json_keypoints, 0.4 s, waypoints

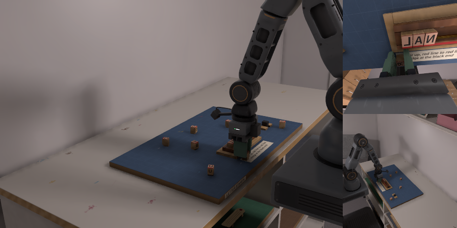R 343 18 43, 0 0 -100, 7 -100 0, 20. Base. Camera -130 997 546, 57 -75 -33, -81 -59 -3
{"arm": {"points": [342.1, 17.8, 163.5, 341.1, 38.5, 43.6, 344.1, -1.8, 43.4]}, "base": [0.0, 0.0, 0.000]}

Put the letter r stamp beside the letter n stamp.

{"arm": {"points": [342.1, 17.8, 168.4, 341.8, 28.4, 48.5, 343.4, 8.4, 48.4]}, "base": [0.1, 0.0, 0.000]}
